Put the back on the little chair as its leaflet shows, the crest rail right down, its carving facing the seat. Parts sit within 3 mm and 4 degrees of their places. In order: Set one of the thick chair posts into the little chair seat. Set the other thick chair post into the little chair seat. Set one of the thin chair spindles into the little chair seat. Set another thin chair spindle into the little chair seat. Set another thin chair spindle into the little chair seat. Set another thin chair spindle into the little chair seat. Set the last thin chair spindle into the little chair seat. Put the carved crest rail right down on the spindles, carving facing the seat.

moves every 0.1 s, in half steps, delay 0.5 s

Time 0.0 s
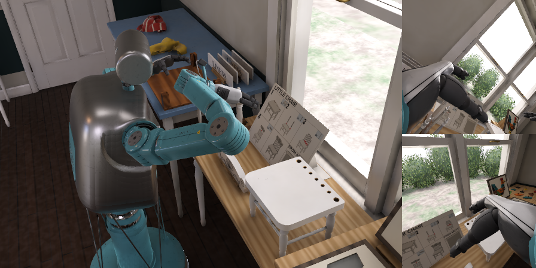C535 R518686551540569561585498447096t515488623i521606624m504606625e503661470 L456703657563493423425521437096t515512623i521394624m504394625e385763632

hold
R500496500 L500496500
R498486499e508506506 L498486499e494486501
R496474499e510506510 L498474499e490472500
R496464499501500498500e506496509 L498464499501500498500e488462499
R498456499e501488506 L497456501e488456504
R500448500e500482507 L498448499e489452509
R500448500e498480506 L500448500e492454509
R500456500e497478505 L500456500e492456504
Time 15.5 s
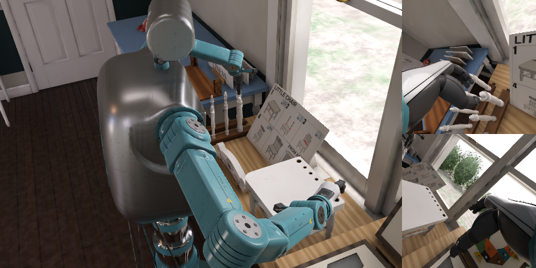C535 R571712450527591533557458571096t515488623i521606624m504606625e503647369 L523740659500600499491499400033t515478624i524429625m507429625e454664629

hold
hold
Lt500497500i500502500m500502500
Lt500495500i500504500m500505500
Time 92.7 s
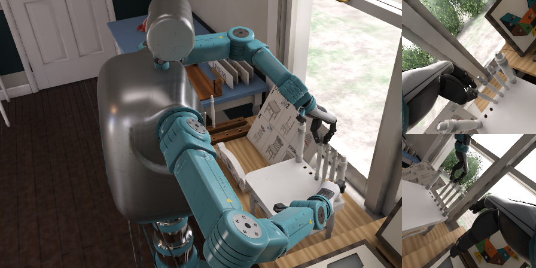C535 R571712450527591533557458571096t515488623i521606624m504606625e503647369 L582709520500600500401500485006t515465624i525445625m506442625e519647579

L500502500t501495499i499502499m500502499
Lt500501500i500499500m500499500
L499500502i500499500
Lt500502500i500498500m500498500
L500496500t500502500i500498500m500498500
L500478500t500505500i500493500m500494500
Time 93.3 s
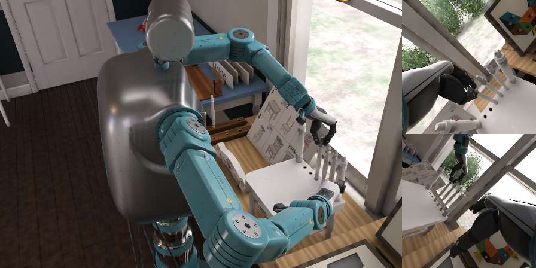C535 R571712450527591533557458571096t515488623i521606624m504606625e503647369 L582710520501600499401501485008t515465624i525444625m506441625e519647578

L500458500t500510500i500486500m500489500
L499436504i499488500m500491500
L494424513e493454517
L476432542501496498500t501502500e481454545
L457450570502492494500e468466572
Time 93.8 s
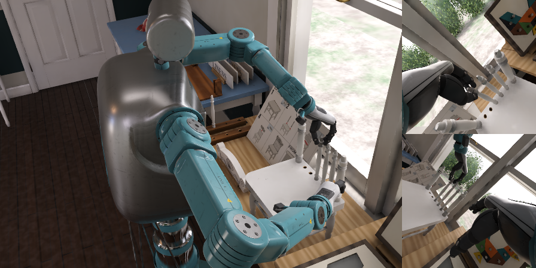C535 R571712450527591533557458571096t515488623i521606624m504606625e503647369 L582709520500600499401500485013t515468624i525442626m506439625e519646579

L444472590502486487500e456480586
L440490595504482481500e450492584
L438504594507480476500e449502579
L438510594509480472500e447510570
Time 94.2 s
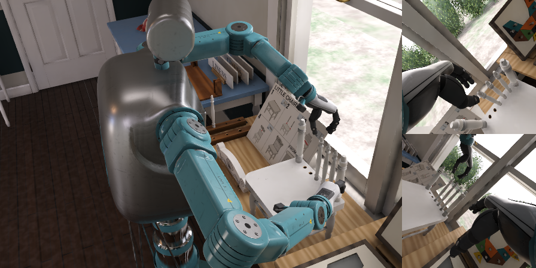C535 R571712449527591533557458571096t515488623i521606624m504606625e503647369 L581695522501600500401501485033t515477624i524429626m506429625e517638584

L438512594511478473500e448516562
L440512592511476473500e449518553
L440514592511474476500e451520547
L440516592511472481500e450522545
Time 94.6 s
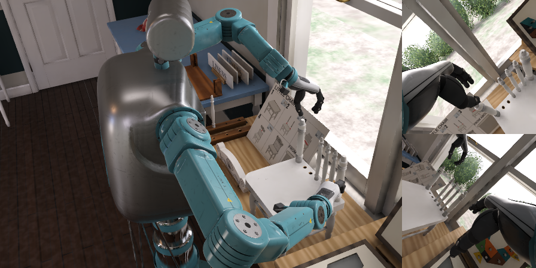C535 R571712450527591533557458571096t515488623i521606624m504606625e503646369 L571690539511599501403511476034t515478625i524429626m506429625e510635598

L441518593508472488500e446520540
L443518594505470493500e440514541
L444518593503470499500
L444518593502470501500
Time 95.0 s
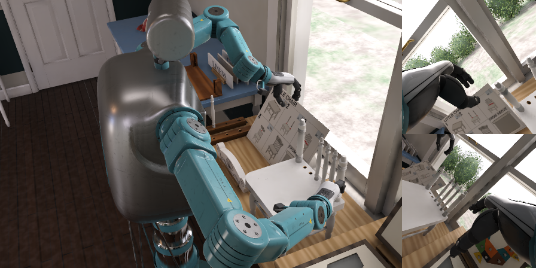C535 R571712450527591533557458571096t515488623i521606624m504606625e503646369 L557692561532594513414534462034t515478625i524429626m506429625e496639614

L444520593502470501500
L444522593500470500500e423508527
L444522593500470500500e422506522
L445522591500470500500e422506519
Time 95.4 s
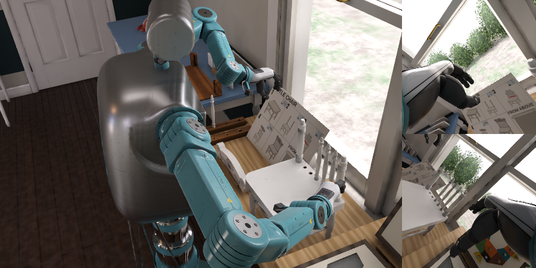C535 R571712450527591533557458571096t515488623i521606624m504606625e503647369 L546694579536590523426543449034t515478625i524429626m506429625e486642621

L445526591502470501500e423508513
L447526592499470502500e423506510
L446526594495472504500
L446528594488472507500
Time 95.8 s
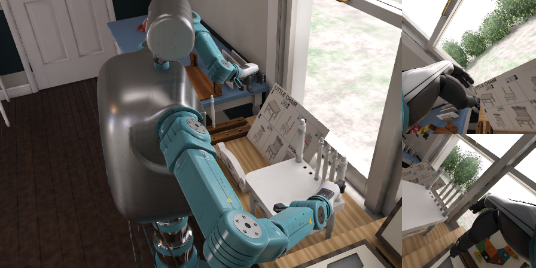C535 R571712450527591533557458571096t515488623i521606624m504606625e503646369 L532699602529590531440543432034t515478625i524429626m506429625e465645630

L446528594483474508500
L447528592477474509500
L448530593473476511500
L450534592472478510500
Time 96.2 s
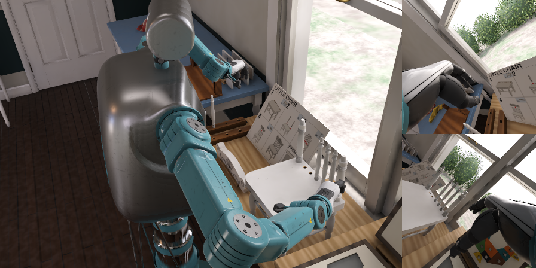C535 R571712450527591533557458571096t515488623i521606624m504606625e503647369 L520705622520591536456541420034t515478625i524429626m506429625e447646632

L449542589471480507500
L450550587473480504500
L456562579479482503500
L461576568486486503500
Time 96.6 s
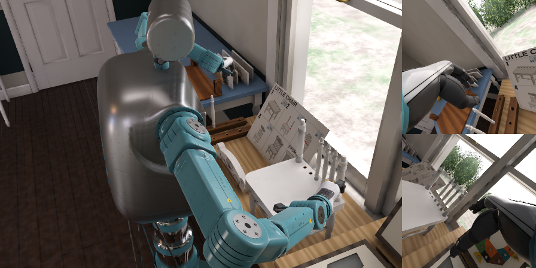C535 R571712450527591533557458571096t515488623i521606624m504606625e503647369 L508711641508596525471527408034t515478625i524429626m506429625e431647630

L472588548494492501500
L481594531497496501500
L491586513500498500500
L498574503
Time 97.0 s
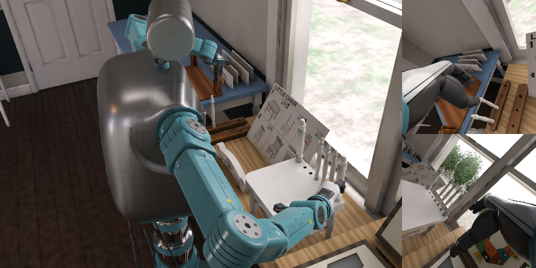C535 R571712450527591533557458571096t515488623i521606624m504606625e503647369 L498720658502600507483507402034t515478625i524429626m506429625e425646629

L499554497
L499536497
L500524500
L503516499
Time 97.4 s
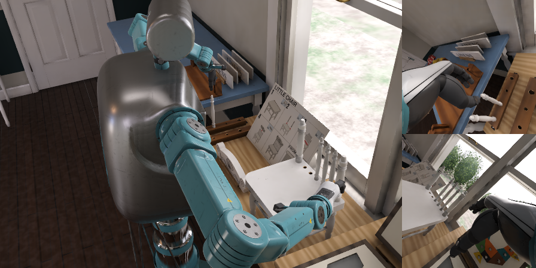C535 R571712450527591533557458571096t515488623i521606624m504606625e503647369 L492740669500600500491500400034t515478625i524429626m506429625e434648631

L500508500
hold
hold
Lt500496500i500503500m500502501
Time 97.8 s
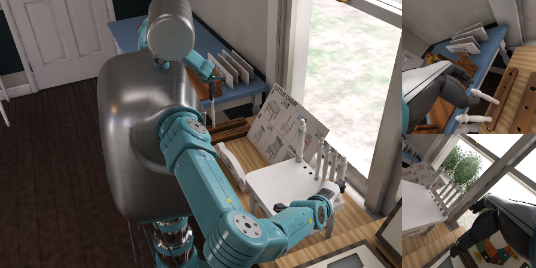C535 R571712450527591533557458571096t515488623i521606624m504606625e503647369 L491751669500600500491500400034t515478625i524429626m506429625e440651631

Lt500494500i500506500m500504501
Lm500505500
Lt500495500i500506500m500506500
Lt500495500i500506500m500506500
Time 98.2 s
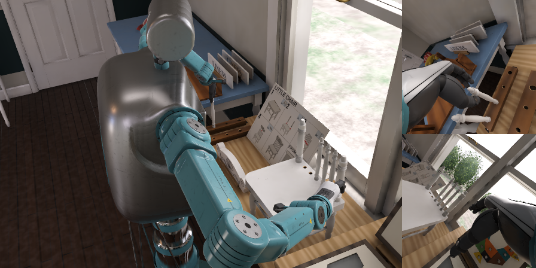C535 R571712450527591533557458571096t515488623i521606624m504606625e503647369 L491752669500600500491500400033t515477625i524429626m506429625e441651631

Li500506500m500505500
Lt499495500i500506500m500506500
Lt499495500i500506500m500506500
L500502500t500495500i500506500m500506500
Lt500496499i500503499m500502499
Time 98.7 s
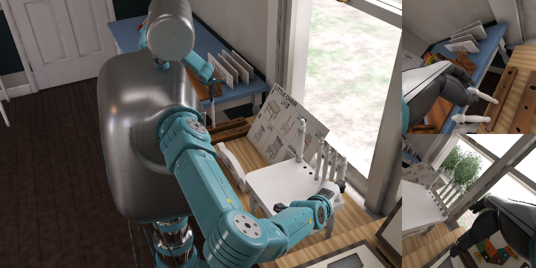C535 R571712450527591533557458571096t515488623i521606624m504606625e503647369 L491752669500600500491500400022t516472625i524435626m506434625e441651631

Lt501489496i499505498m500504497
Lt502482494i498507497m499507496
Lt502481493i498508497m499509496
Lt502481493i498510496m499510496
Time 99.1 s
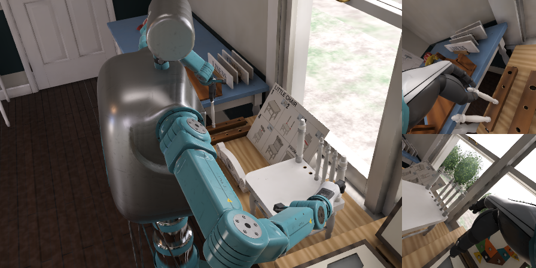C535 R571712450527591533557458571096t515488623i521606624m504606625e503647369 L491752669500600500491500400010t515467625i524442626m506441626e441651631

hold
hold
L500482500
L500464500
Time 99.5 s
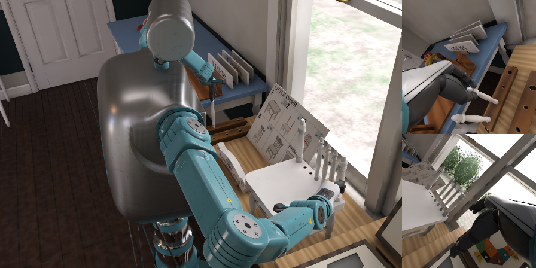C535 R571712450527591533557458571096t515488623i521606624m504606625e503647369 L491753669500600500491500400007t515465624i524443626m506442625e441651631

L500442500
L499428497
L505412493
L510402485
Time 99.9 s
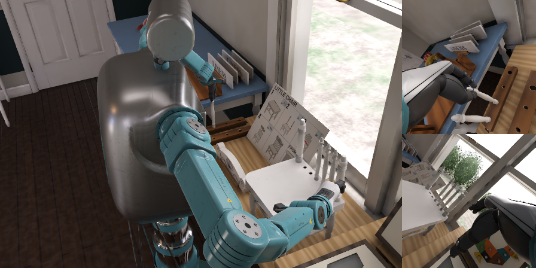C535 R571712450527591533557458571096t515488623i521606624m504606625e503647369 L491752669500600500491500400006t515464624i525444625m505442625e440651631

L520400467500508500500
L529408454500514500500
L538420441499518502500
L546432430499520502500
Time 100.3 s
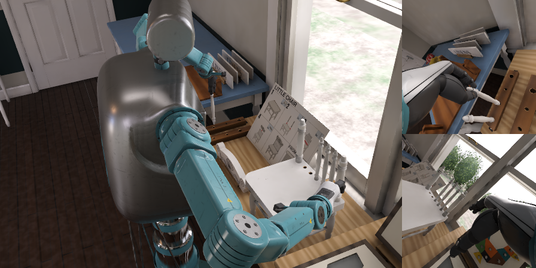C535 R571712450527591533557458571096t515488623i521606624m504606625e503647369 L492739669500600500491501400005t515464624i525445625m505442626e430647630

L549442422500524500500
L552452417500526500500
L554460414499526502500
L556466410497528501500
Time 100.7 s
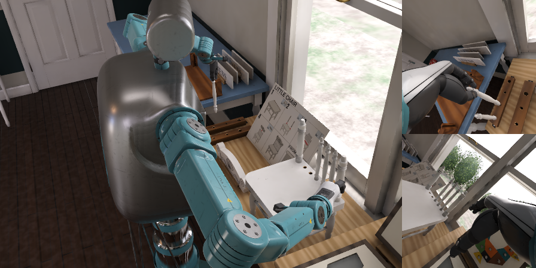C535 R571712450527591533557458571096t515488623i521606624m504606625e503647369 L495720662501600501486501401005t515464624i525445625m505442626e423645628

L556470410498530499500
L555470409500532500500
L555472409500532500500t501484494m500510495
L555474409498532499500
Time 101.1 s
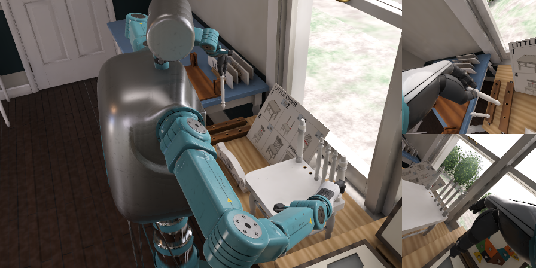C535 R571712450527591533557458571096t515488623i521606624m504606625e503647369 L507706644500600501467501406005t515464624i525445625m505442626e428645630

L553476408497532501500e571488502
L553478405499534502500e578484500
L551480404500534500500e579486494
L549484403500534500500e582490490
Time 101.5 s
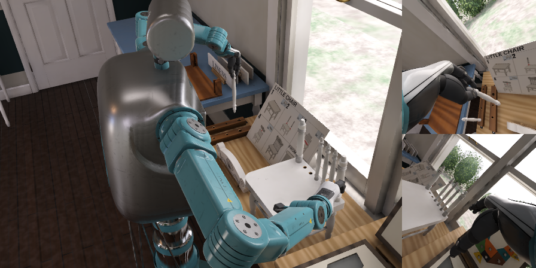C535 R571712450527591533557458571096t515488623i521606624m504606625e503647369 L519700624500600501446501416005t515464624i525445625m505442626e439644632

L548484405498532499500e581488485
L547488403498532499500
L546490401500530500500
L546494401500530500500
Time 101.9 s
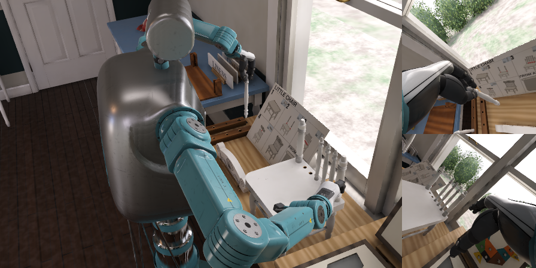C535 R571712450527591533557458571096t515488623i521606624m504606625e503646369 L530695604500600500427500431005t515464624i525445625m505442625e456642631

L544496400498528499500e583492460
L543500398498528499500e580492453
L543500398500526500500i497510496e579494448
L544502400500522500500e577500441
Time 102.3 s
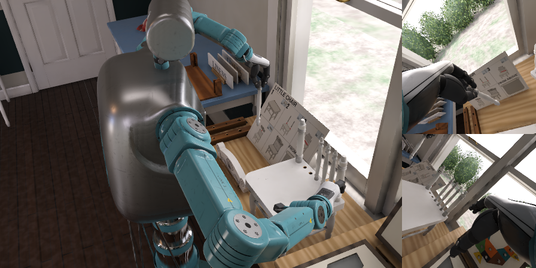C535 R571712450527591533557458571096t515488623i521606624m504606625e503647369 L539692586500600500414500448005t515464624i525445625m505442625e469640629

L548506402498520499500e573502436
L553508405498518499500e566504431
L560512412498512499500e561508428
L567514423498506499500e555512426
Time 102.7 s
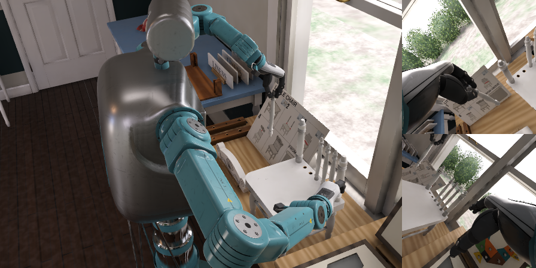C535 R571712450527591533557458571096t515488623i521606624m504606625e503646369 L550691562500600500405500470005t515464624i525445625m505442625e493638617

L568518443e543514433
L562520462
L551518482
L538514494
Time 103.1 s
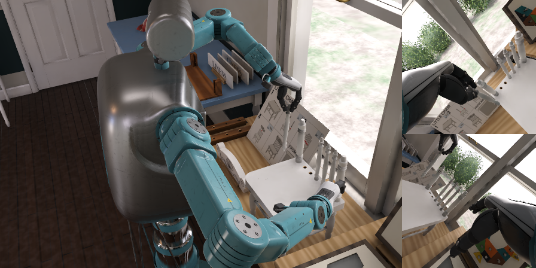C535 R571712450527591533557458571096t515488623i521606624m504606625e503646369 L561692541500600500401500483005t515464624i525445625m505442625e508639602

L520508499
hold
L501500503
hold
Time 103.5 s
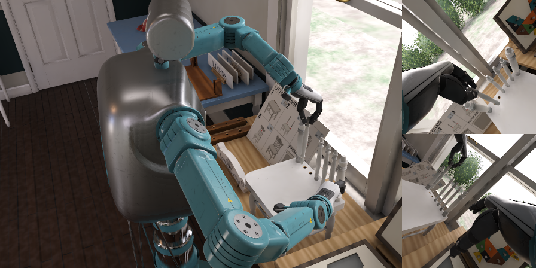C535 R571712449527591533557458571096t515488623i521606624m504606625e503646369 L575696529499600500401499485005t515464624i525445625m505442625e515642589

hold
hold
L500502500501502498500
L500506500
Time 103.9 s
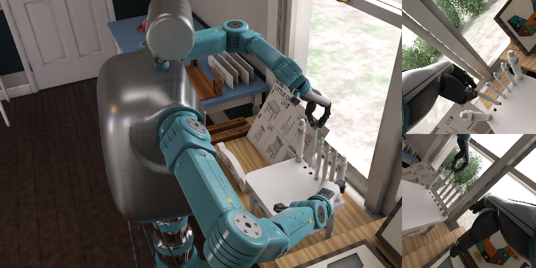C535 R571712450527591533557458571096t515488623i521606624m504606625e503646369 L578698529500600500401500485005t515464624i525445625m505442625e516643588

L498510499501500498500
L498512499501498498500t500484494i496510496m501510495
L499512497502500497500
L499510497502500497500
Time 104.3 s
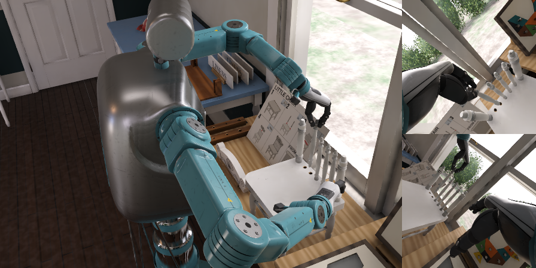C535 R571712450527591533557458571096t515488623i521606624m504606625e503646369 L578698529500600500401500485005t515464624i525445625m505442625e516643588

L498510499
L498510499502500497500
L498510499
L499510497
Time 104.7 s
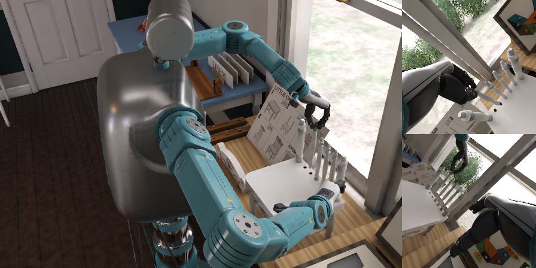C535 R571712450527591533557458571096t515488623i521606624m504606625e503646369 L578700529502600501401502486006t515465624i523444625m507442625e516644588

L499510497501500498500
L500512500
L500512500
L500510500
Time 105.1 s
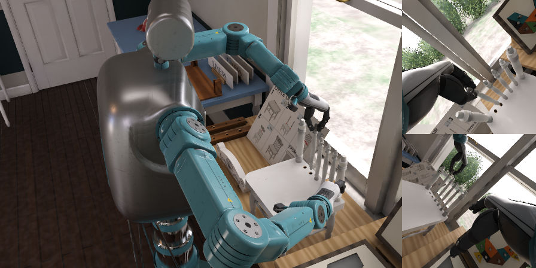C535 R571712450527591533557458571096t515488623i521606624m504606625e503646369 L578702529504600502401505486006t515465624i523445625m507442625e516646588

L500510500
L500510500
L500510500
L500510500
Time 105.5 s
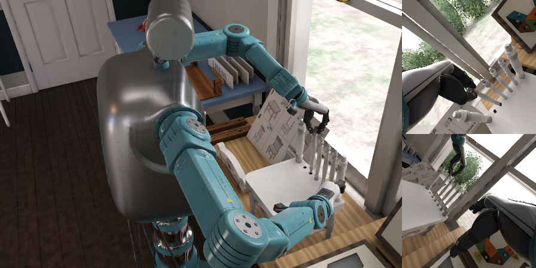C535 R571712450527591533557458571096t515488623i521606624m504606625e503646369 L578705528505600503401505485006t515465624i523445625m507442625e516647587

L500512500e501500498
L500512500
L500510500
L500510500
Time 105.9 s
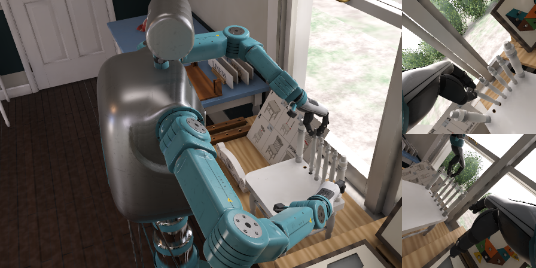C535 R571712450527591533557458571096t515488623i521606624m504606625e503646369 L578707528505600503401505486006t515465624i523445625m507442625e516648587

L500508500
hold
Lt502482494i498509496
hold
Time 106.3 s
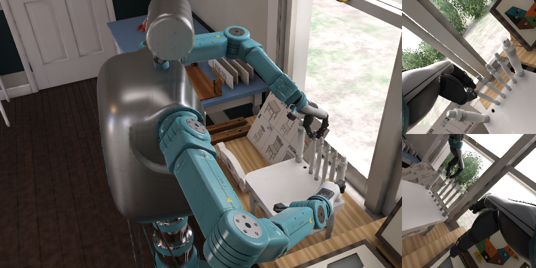C535 R571712450527591533557458571096t515488623i521606624m504606625e503646369 L578709528505600503401505486006t514465624i523445625m507442625e516649587

hold
Lt501491498i499505499m499505498
L499502502t499500500i500500501m500501500
Lt500501500i500499500m500499500
L500502500t500502500i500499500m501498500
L500500500t500501499i499498499m500497499
L500494500t500502500i499497500m500497500
L500478500t501508500i500489500m500491500
L500458500t501510500i501488500m500490500
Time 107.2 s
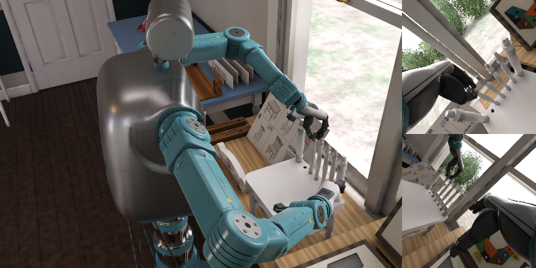C535 R571712449527591533557458571096t515488623i521606624m504606625e503646369 L578710528505600503401505486008t514465624i524444626m506442626e516649587

L498438503t501507500
L494426513500498500500e493456517
L481432542499494497500t500501500e479456541
L465450573502492494500e461468568
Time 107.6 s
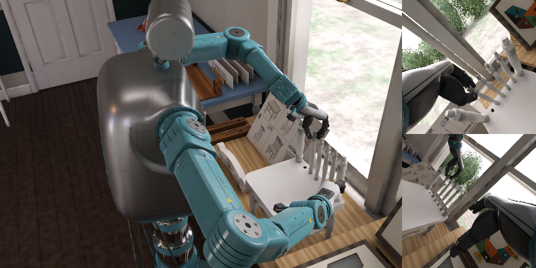C535 R571712450527591533557458571096t515488623i521606624m504606625e503646369 L578709528505600503401505486014t514469624i523440626m507438625e516648587

L454472592502488487500e449486579
L448490598502484482500e440500580
L448502598506480477500e438510576
L449510596508480474500e436516565
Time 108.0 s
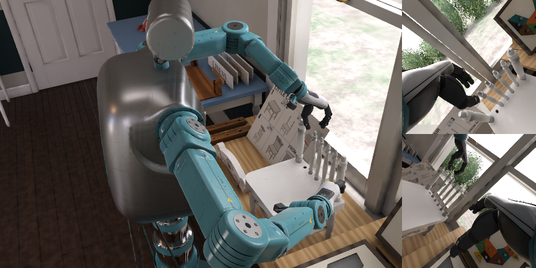C535 R571712449527591533557458571096t515488623i521606624m504606625e503646369 L577695530506600503401506485032t515477624i524429625m507429625e514640592

L447512595509478472500e436520558
L447512595511476473500e436522551
L446516594511474476500e438524545
L447516592510474482500e437520539
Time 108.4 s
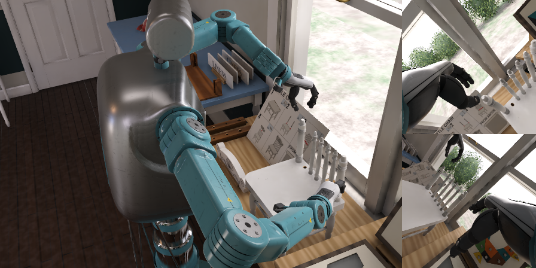C535 R571712450527591533557458571096t515488623i521606624m504606625e503647369 L567690550517598505405517475033t515477624i524429625m507429625e501639609

L445518591507472490500e436514536
L442518591503472495500
L439520589501470498500
L439520586500470500500
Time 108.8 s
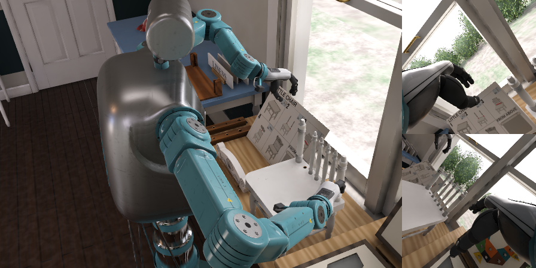C535 R571712450527591533557458571096t515488623i521606624m504606625e503646369 L557692571534592516416538462033t515477624i524429625m507429625e487644620

L435520584499470502500
L434520583499470502500e427500515
L432524582499470502500e427496511
L431524579500470500500
